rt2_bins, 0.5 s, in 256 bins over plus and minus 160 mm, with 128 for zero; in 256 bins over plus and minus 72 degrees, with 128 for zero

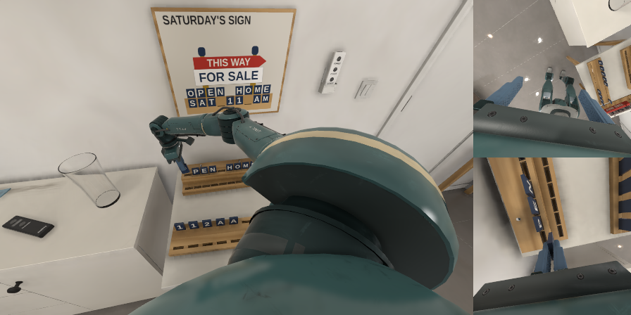R 557 -394 151, -13 -11 -99, -66 75 0, 7. L 383 164 541, 0 0 -100, 0 -100 0, 110. Base. Head -58 40. Camera 75 -72 648, 41 -65 -64, -85 -53 0

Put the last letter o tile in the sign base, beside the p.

0 141 115 106 128 128 129 255 128 128 128 128 128 128 0 128 128 128 128 128
